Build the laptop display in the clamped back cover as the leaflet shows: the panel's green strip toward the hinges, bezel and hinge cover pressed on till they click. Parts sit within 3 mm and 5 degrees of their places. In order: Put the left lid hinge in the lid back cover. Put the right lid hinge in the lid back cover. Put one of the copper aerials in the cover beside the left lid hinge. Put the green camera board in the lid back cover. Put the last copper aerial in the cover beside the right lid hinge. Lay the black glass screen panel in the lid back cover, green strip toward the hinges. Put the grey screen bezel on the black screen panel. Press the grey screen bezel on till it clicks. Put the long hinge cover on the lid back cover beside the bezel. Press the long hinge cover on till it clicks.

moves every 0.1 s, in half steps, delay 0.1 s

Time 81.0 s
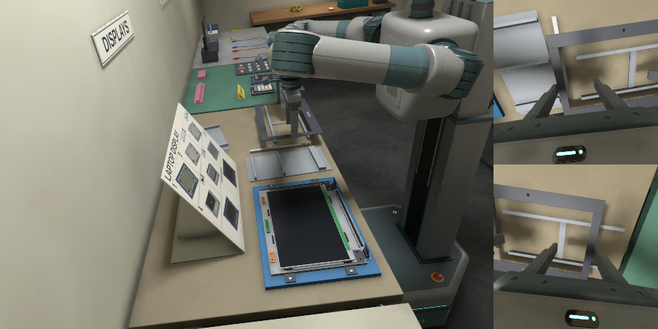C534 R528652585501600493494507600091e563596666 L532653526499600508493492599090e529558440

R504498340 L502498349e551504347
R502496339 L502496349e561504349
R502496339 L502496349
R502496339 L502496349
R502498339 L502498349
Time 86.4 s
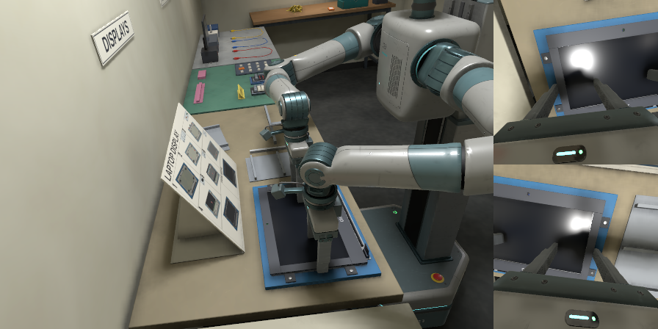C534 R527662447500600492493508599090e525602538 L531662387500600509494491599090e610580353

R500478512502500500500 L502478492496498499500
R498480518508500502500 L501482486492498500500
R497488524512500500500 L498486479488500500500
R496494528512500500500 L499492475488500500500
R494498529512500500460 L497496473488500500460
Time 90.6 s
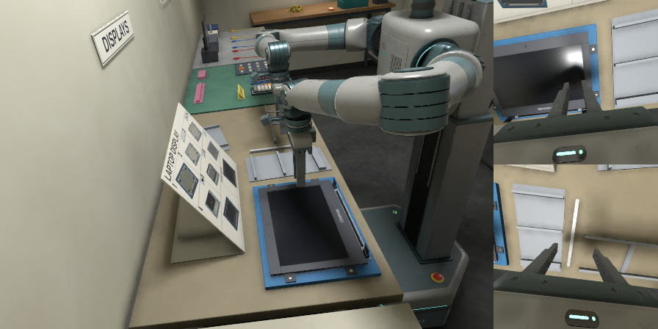C534 R522646528500600500494500600090e521590612 L528652450500600499493501600030e565562377

R498486663 L500498663e390480629
R498486663 L502498664e397486636
R496486662 L502500664e404490642
R496486662 L502500664502502500500e413494648
R496486660 L500500663e423498650
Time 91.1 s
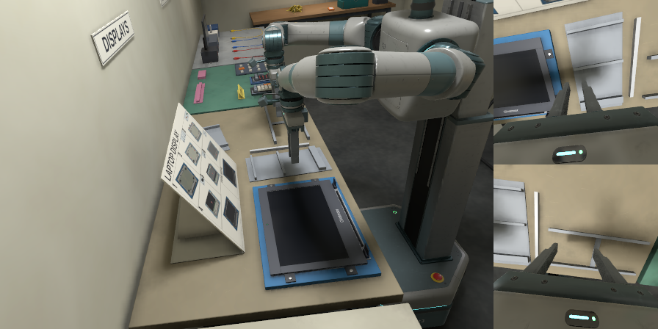C534 R521644558500600500494500600090e536589641 L528652480500600499493501600030e544557402

R497488656 L500498663e433500652
R499488649 L501498659e443504652
R498488622 L499500645e454506638
R500490590 L500502622e466510620
R500492553 L501506586e478512581
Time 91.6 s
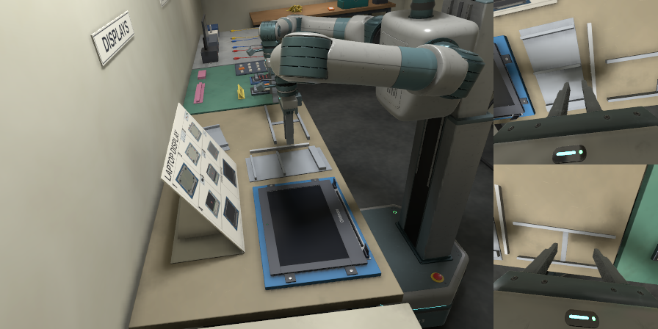C534 R520642587500600500494500600090e557588663 L527652510500600499494501600030e531557431

R501496525 L500508551e487510553
L502508523
L502506509
hold
hold
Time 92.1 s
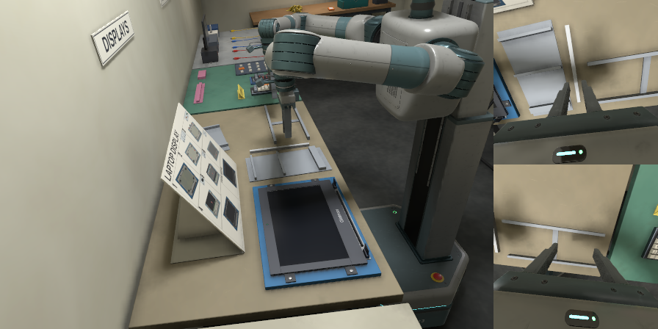C534 R520641594500600500494500600090e562588666 L527653522500600500494500600030e528558442

hold
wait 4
L496504497
L491510496
L479524494
L469534494
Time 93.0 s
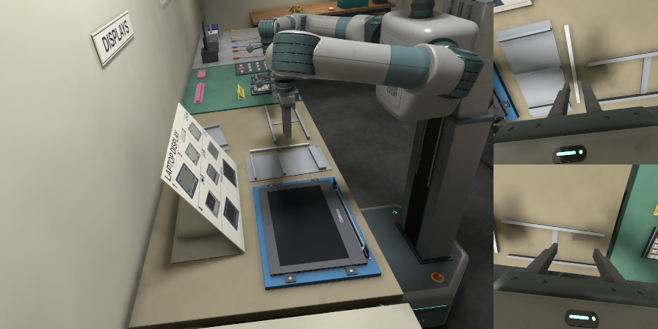C534 R520641594500600500494500600090e562588666 L526654522500600500494500600030e528558442

L461542492
L460544494
L471542494
L482538496500500500500
L493528496
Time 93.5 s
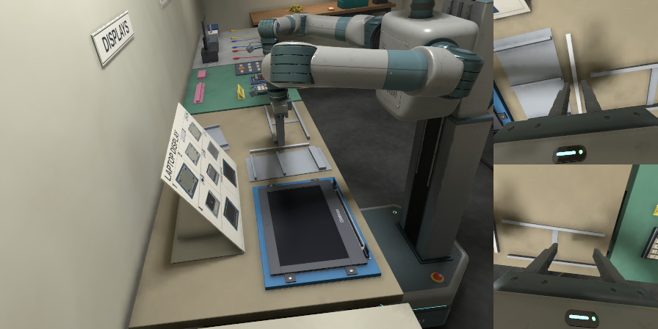C534 R520641594500600500494500600090e562588666 L520662521500600500494500600030e527564442

L496520497
L498510498
hold
hold
hold
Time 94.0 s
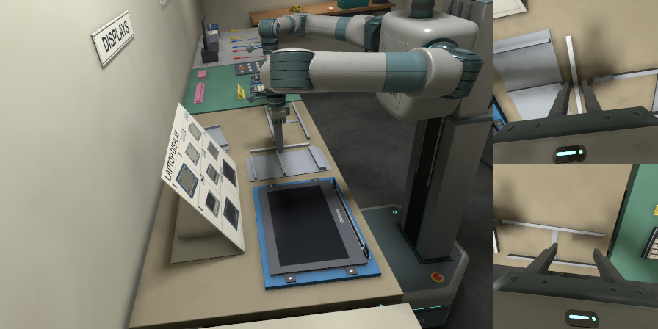C534 R520641594500600500494500600090e562588666 L518666521500600500494500600030e526567442

L502500498500500500478
hold
hold
L502498498
L502492498
L502480498502500500497
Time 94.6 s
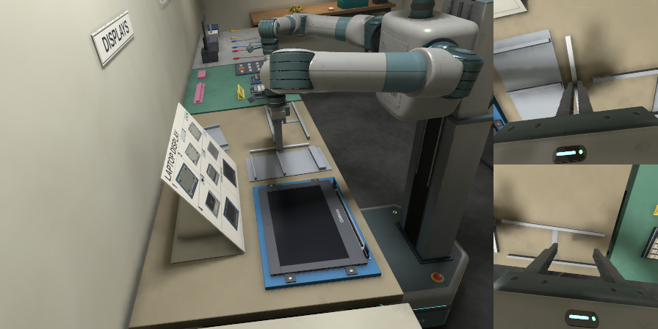C534 R520641594500600500494500600090e562588666 L518666521500600500494500600010e526568442

L502460498
L503438495500498500500
L507426485500492500500e514452482
L513430466500484500500e519448467
L520448443500474500500
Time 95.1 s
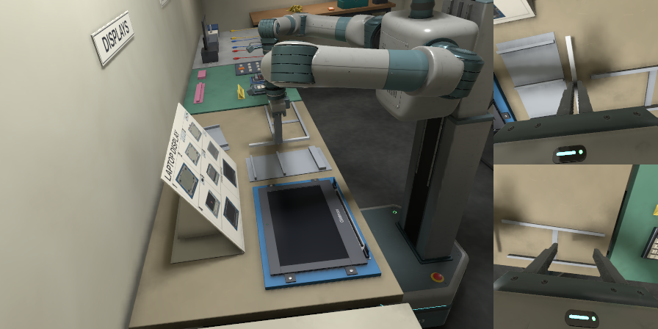C534 R520641594500600500494500600090e562588666 L519657520500600500492500600010e527563440

L529468418500462500500
L532484400500454500500
L537492389500448500500
L537496385500446500500
L539498386500446498500e546488395
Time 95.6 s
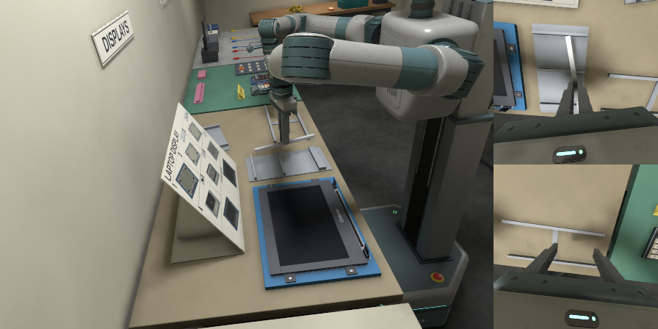C534 R520641594500600500494500600090e562588666 L524652504500600500467500594010e532556426

L539498386500446498500
L539498386498446498500
L539498386498446500500
L539500386498446500500
L539500386500446500500e574500397
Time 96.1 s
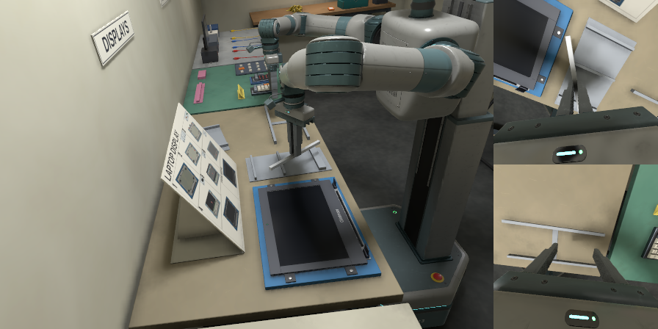C534 R520641594500600500494500600090e562587666 L530652483500600500436500577010e542555406

L540498384500446500500e580506398
L542498382500446500500e588510395
L547498379498446500500e597514393
L550498375498446500500e607520393
L556500373498446498500e620526392
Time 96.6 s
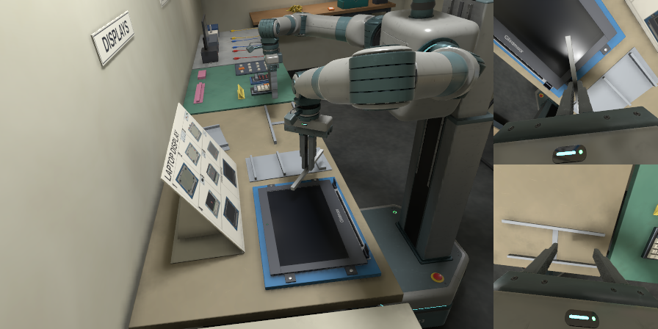C534 R520641594500600500494500600090e562588666 L538652461500600500414500550010e558556386

L559498369500446500500e636536393
L564500366500446500500
L566500366500446500500e664570396
L566502366498448500500e665580411
L561504380498452498500e655578427
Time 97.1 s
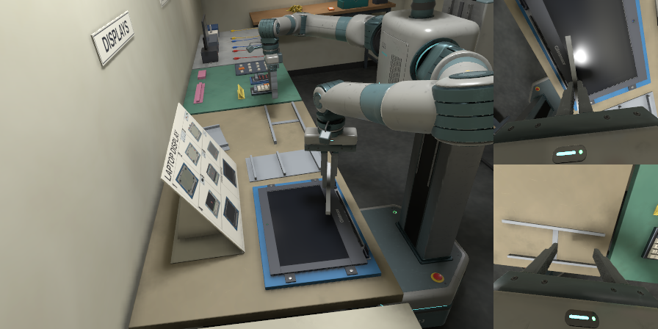C534 R520641594500600500494500600090e562588666 L549652436500600501401500517010e584563364

L552512396498460500500e635566448
L540520424498470500500
L526530452498482500500
L513534474
L506532489
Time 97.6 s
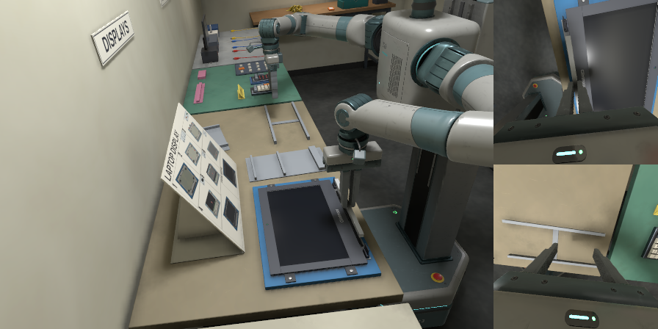C534 R520641594500600500494500600090e562588666 L557656420500600501400500495010e609576354

L503524496498498500500
L502514498
L502506500
hold
hold
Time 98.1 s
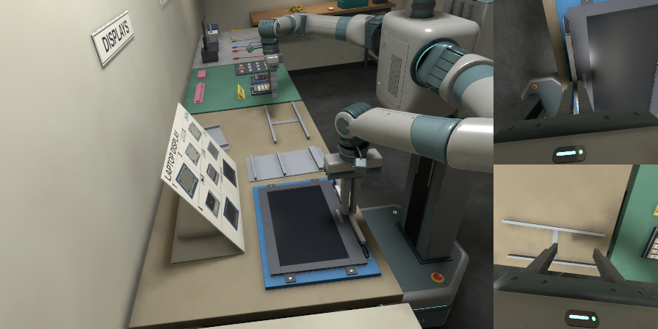C534 R520641594500600500494500600090e562588666 L557660419500600500400500494010e610577354

hold
hold
hold
L502498502
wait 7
L500500500
L500502500502502500500
L502504500
L502508500
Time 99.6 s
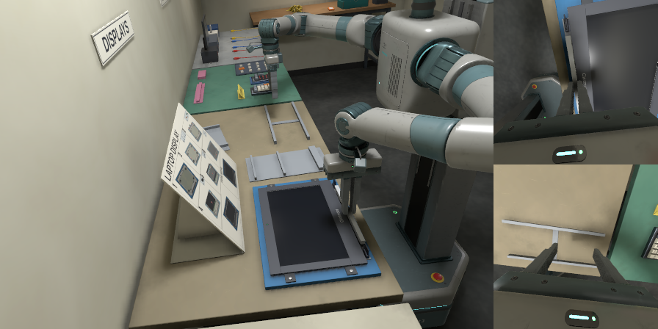C534 R520641594500600500494500600090e562588666 L557660419500600500400500494010e609577354

L502510500
L502510500
L502508500
hold
hold
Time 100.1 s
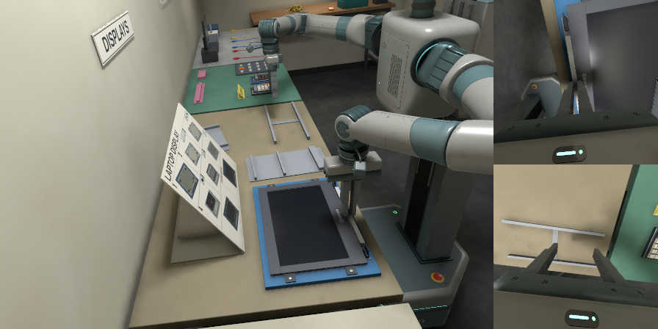C534 R520641594500600500494500600090e562588666 L557662419500600500400500494010e609578354

hold
hold
R502498500
hold
L502500500500500500508
hold
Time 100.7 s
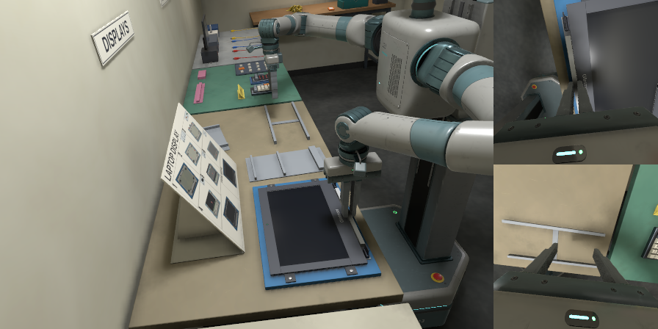C534 R520641594500600500494500600090e562588666 L557662419500600500400500494010e609578354

hold
hold
L502498500
L502494500
L502490500
L500486500
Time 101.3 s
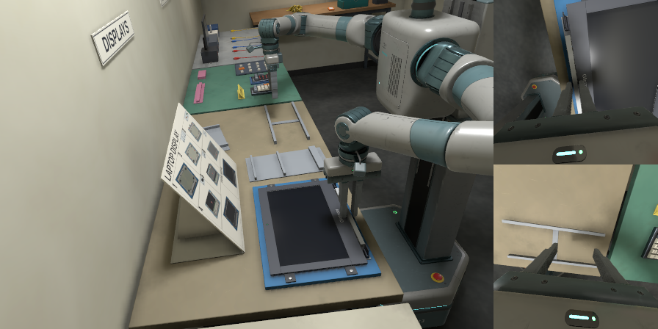C534 R520641594500600500494500600090e562588666 L557662419500600500400500494018e609578354

L500484500
hold
L502492500
hold
hold
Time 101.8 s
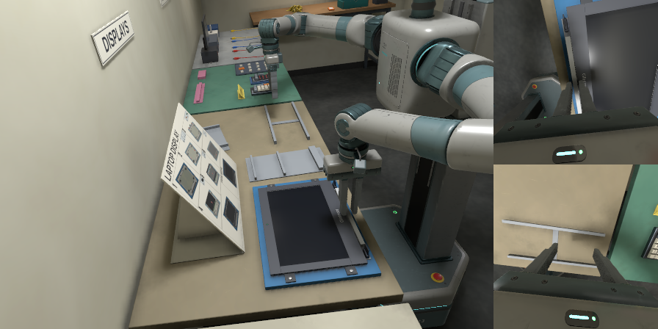C534 R520641594500600500494500600090e562588666 L557660419500600500400500494018e610578354

L502498500500500500482
hold
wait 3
L502502502
L502504502
L502510500
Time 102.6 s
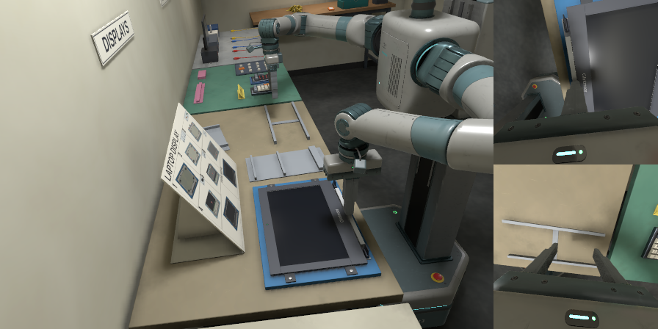C534 R520641594500600500494500600090e562588666 L557660419500600500400500494000e610578354

L502512500
L502516500
L502516500
L502522500
L502524500
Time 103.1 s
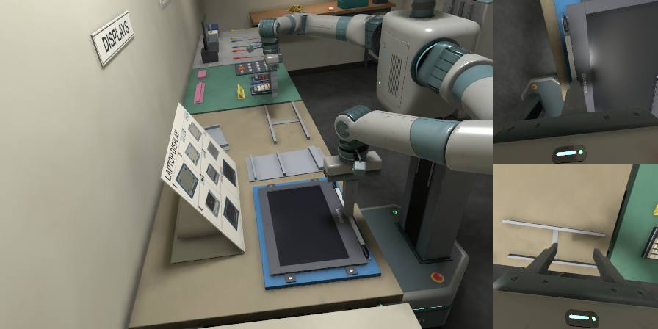C534 R520641594500600500494500600090e562588666 L557661419500600500400500494000e609578354

L502528500
L502530500e491516502
hold
hold
hold
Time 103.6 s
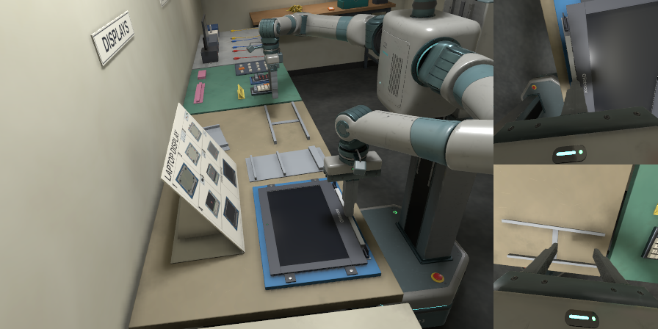C534 R520641594500600500494500600090e562588666 L557662419500600500400500494000e609579354

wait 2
L502524500
L502516500
L502500498
L503480495500500500540
L504454482500500500540
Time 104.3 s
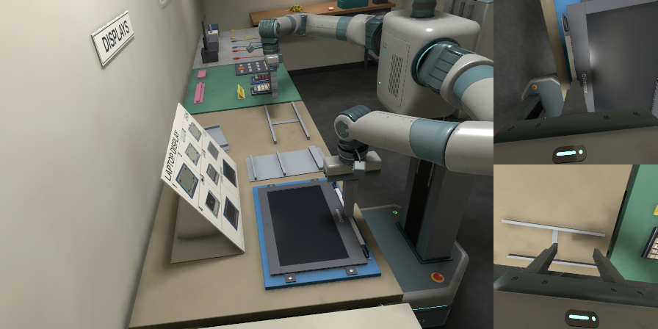C534 R520641594500600500494500600090e562588666 L557661419501600500400501494000e609579354

L504424470500500502540
L506402462500500502540
L507396456500500502540
L505402456500500500517
L504414460
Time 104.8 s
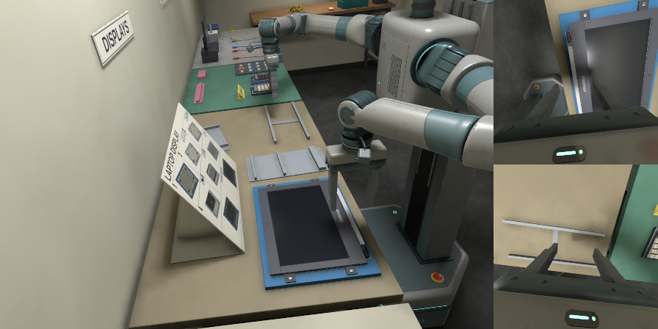C534 R520641594500600500494500600090e562588666 L557649414500600500400500494083e616579352

L504432468
L504452478
L502472488
hold
hold
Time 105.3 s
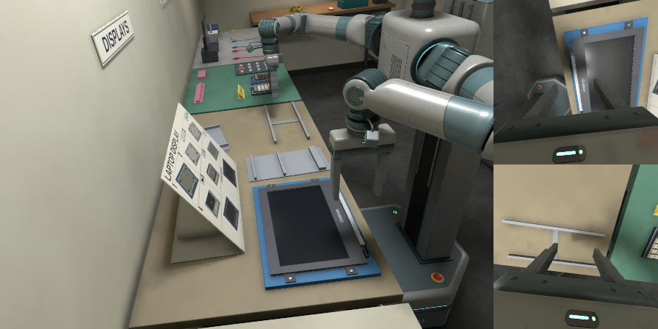C534 R520641594500600500494500600090e562588666 L558637408500600500400500494090e621579352

hold
L502498500
hold
hold
hold
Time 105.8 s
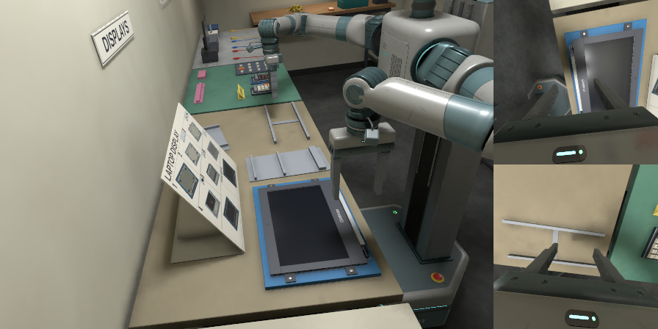C534 R520641594500600500494500600090e562588666 L558636408500600500400500494090e621579352

hold
hold
hold
hold
